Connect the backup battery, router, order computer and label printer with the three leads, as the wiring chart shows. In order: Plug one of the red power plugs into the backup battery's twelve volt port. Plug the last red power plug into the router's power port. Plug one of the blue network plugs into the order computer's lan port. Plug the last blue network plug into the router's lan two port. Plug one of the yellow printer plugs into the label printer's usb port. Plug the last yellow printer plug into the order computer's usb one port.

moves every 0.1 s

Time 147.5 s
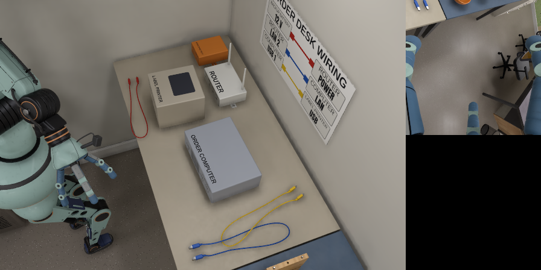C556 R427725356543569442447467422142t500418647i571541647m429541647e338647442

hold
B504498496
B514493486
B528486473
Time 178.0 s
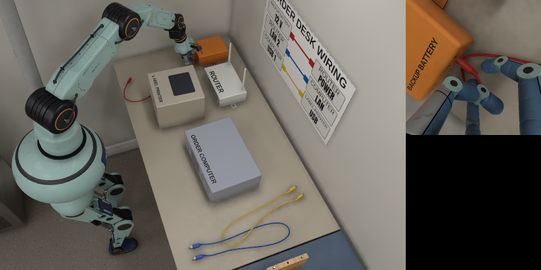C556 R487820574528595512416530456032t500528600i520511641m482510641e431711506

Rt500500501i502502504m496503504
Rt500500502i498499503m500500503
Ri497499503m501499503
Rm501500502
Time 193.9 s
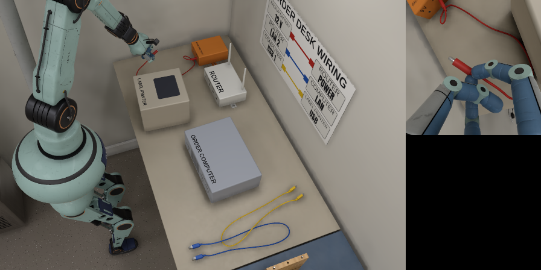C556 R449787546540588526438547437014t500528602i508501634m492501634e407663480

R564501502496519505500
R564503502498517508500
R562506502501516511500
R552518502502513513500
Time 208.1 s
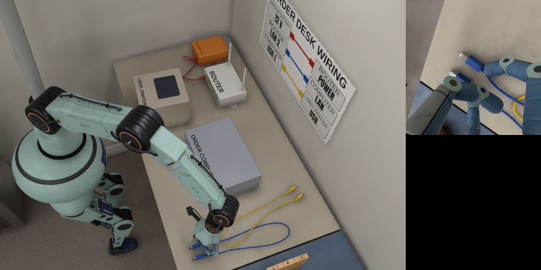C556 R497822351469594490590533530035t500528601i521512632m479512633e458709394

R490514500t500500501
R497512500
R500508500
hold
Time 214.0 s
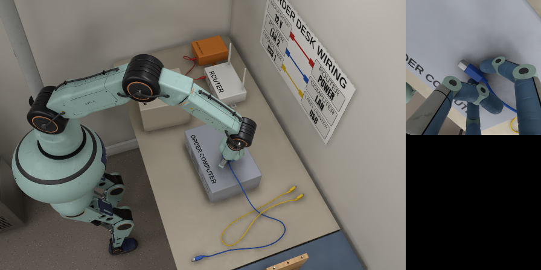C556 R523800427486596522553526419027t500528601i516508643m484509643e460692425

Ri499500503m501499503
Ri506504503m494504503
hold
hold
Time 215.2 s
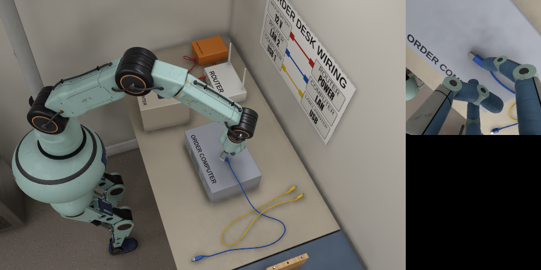C556 R523788427486596522553526419034t500529602i520511646m480512646e456686426

hold
hold
R500492500
R500482500
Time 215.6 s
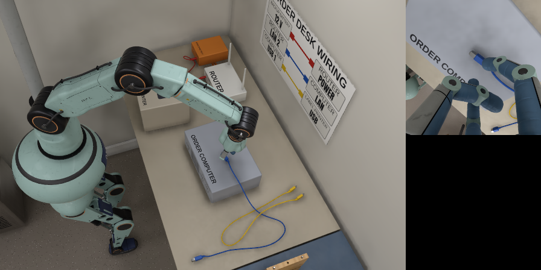C556 R523786427486596522553527419034t500529602i520511646m480511646e456686426

R500470500
R500462500
R500459500
R500462500
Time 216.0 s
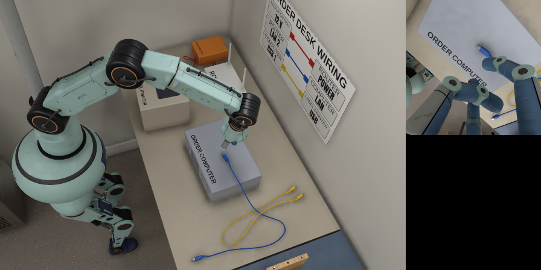C556 R523772427486596522553526419034t500529602i520511646m480511646e451680426

R500476500
R500493500
hold
hold
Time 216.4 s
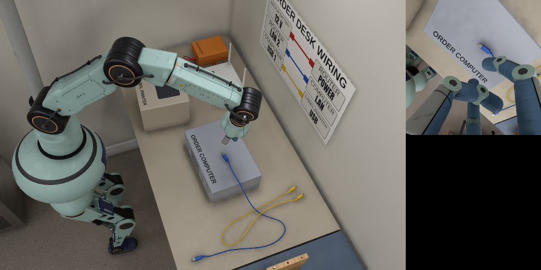C556 R523766427486596522553526419033t500529602i520511646m480511646e450679426

hold
B500498500
B500495500
B501491500
B501487500
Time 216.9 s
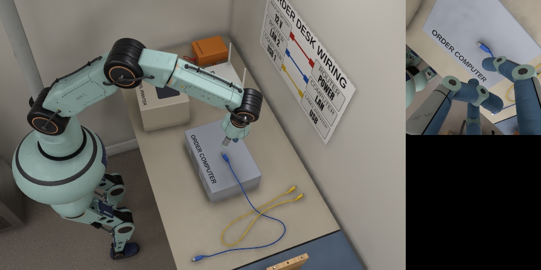C556 R523766426486596522553526419034t500529602i520511646m480511646e451679425

B502483500
R500500499 B502480500
B502477500
B502475500
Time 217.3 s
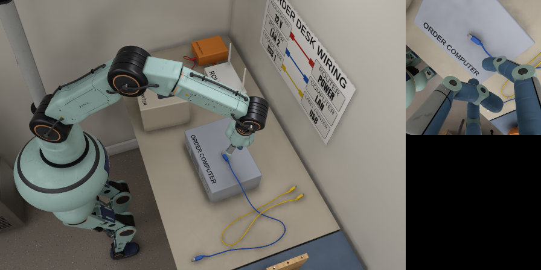C556 R527766418486596522553527419034t500529602i520511646m480511646e454679417

B503472500
B504469500
B504467499
B503465499
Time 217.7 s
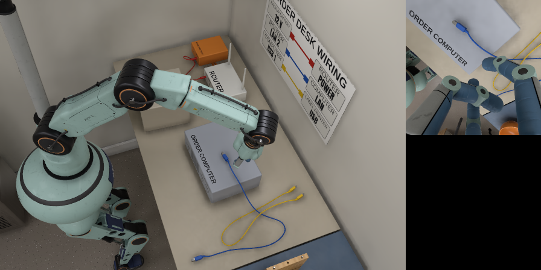C556 R533766406486596522553527419034t500529602i520511646m480511646e460679405

B503463500
B504462500
B504462500
B504461500
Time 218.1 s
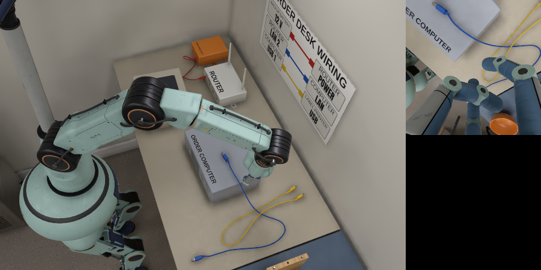C556 R540766391486596522553527419034t500529602i520511646m480511646e467679390

B504462500
B504462499
B504463499
B504464500
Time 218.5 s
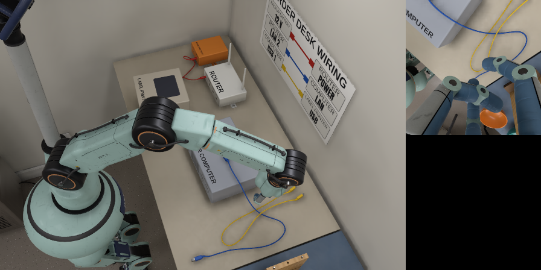C556 R547766375486596522552527419033t500529602i520511646m480511646e474679375

B503465500
B503467500
B503469500
B503472500
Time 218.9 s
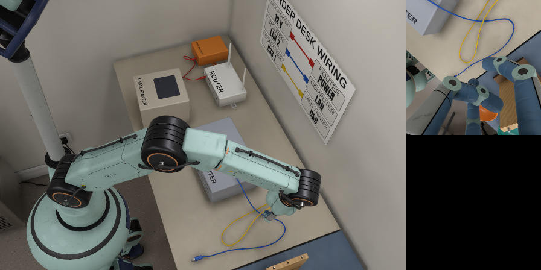C556 R553766362486596523553527419034t500529602i520511646m480511646e480679361

B503475500
B502477500
B502481499
B502484499
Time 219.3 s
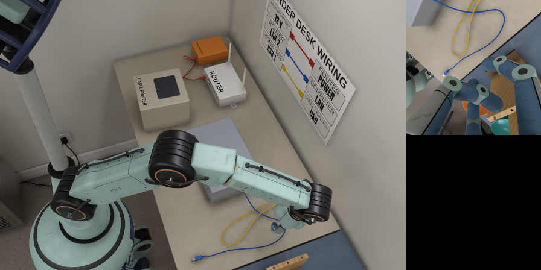C556 R558766353486596523552527419033t500528602i520511646m480511646e485679352

B501488500
B501491500
B501495500
hold
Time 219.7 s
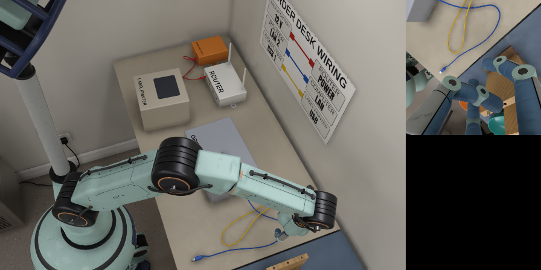C556 R560766349486596523552527419034t500529602i520511646m480511646e487679348

hold
hold
hold
hold
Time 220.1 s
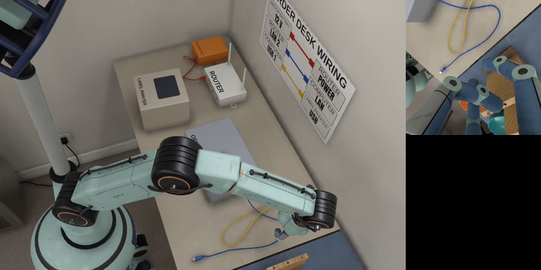C556 R559766349486596522552527419034t500529602i520511646m480511646e487679349

hold
hold
R501500501498507500500
R502502504497515499500
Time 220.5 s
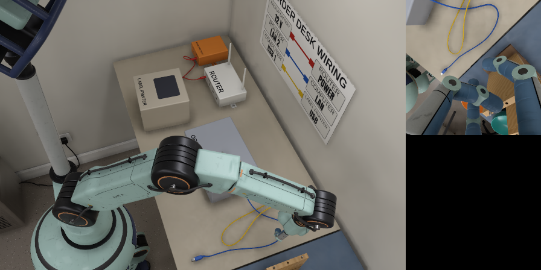C556 R560766350487597522546525415033t500529602i520511646m480511646e486678349

R506504512495523498500
R510507521494530497500
R516513531496532496500
R521517539497532495500
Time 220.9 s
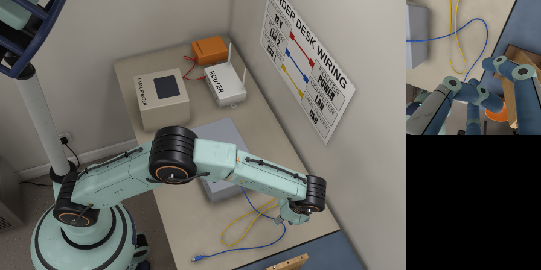C556 R566770360500598518506518402034t500529602i520511646m480511646e485676354

R523521543499531495500
R524524546501530495500
R523528546502529495500
R523531544503528495500
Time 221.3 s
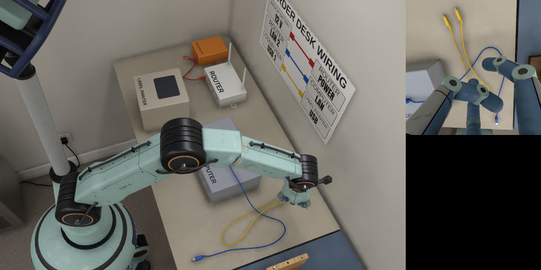C556 R576782380514598516464520409033t500528602i520511646m480511646e489681363

R522535541505529495500
R520539538507530496500
R516543531508531497500
R513543523508531498500
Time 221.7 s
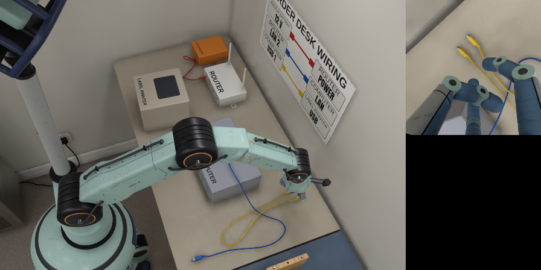C556 R585799395526595516429530437033t500529602i520511646m480511646e495691371

R508538514507526498500
R503528506505518499500
R501515501503510500500
hold
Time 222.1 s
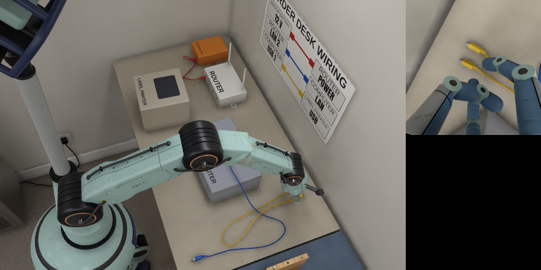C556 R586809397530594516416534457033t500529602i520511646m480511646e498698374

hold
R500500499
R500501499t500489512i501501492m499500492
R499502499500497499500t500463527i503502489m497502489
R499504498500494499500t500452526i503502490m497502490
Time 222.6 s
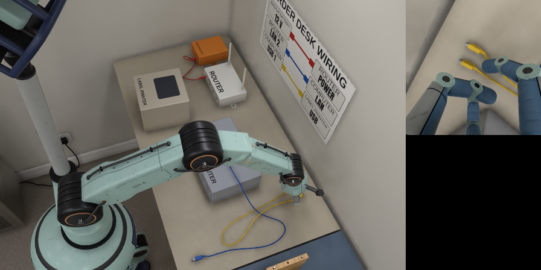C556 R586809397530594516417534455024t500515617i519511639m481511639e498698373

R499507497500493499500t500466515i502501493m498501493
R499511497500494500500t500481506
R500512499500496500500t500492503
R500512500500497500500t500496501
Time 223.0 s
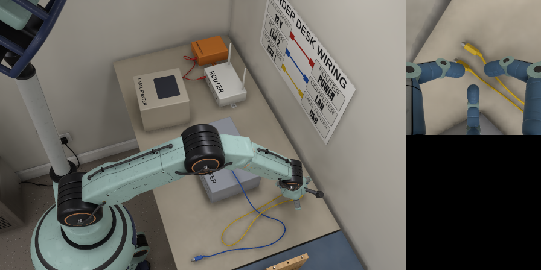C556 R586813396529594519422535448032t500478633i521512632m479512632e500701372

R500510500t500498499
R500508499500499501500t500499499
R500506500
R499505500500499500500
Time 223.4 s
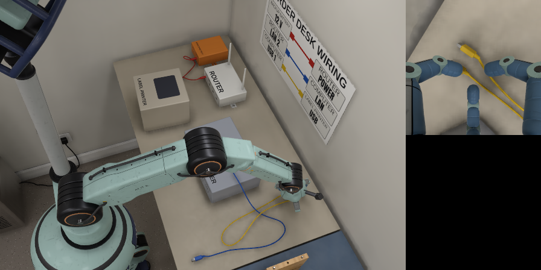C556 R586817396528594519422534447033t500476632i521512632m479512632e501704372

hold
hold
hold
Rt500511504
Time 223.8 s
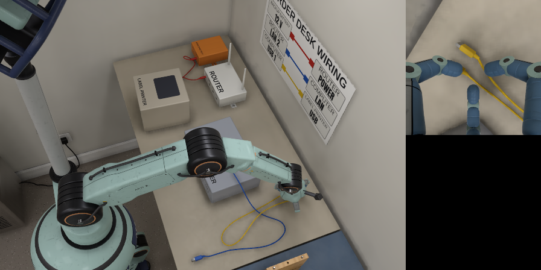C556 R586817396528594520423534446033t500476633i521512632m479512632e501704372

hold
Rt500518495
Rt500520489
Rt500520488
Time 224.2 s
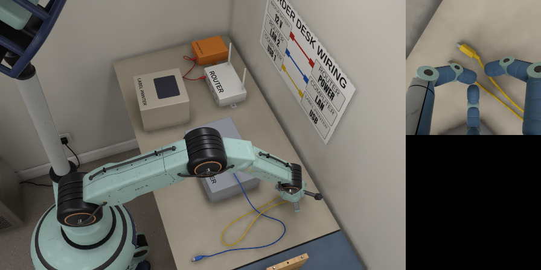C556 R586817396528594520423534446017t500499628i521512632m479512632e501704372

Rt500518486
Rt500516484
Rt500515483
Rt500513485
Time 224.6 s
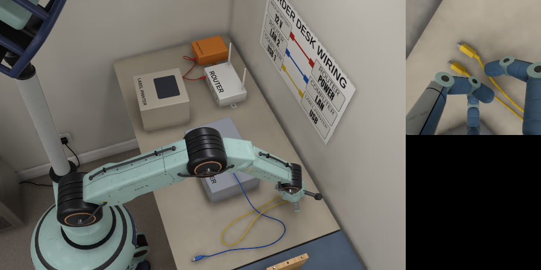C556 R586817396528594520423534446030t500521608i521512632m479512632e501704372

Rt500509489
Rt500505494
Rt500502498
R502501501t500501500
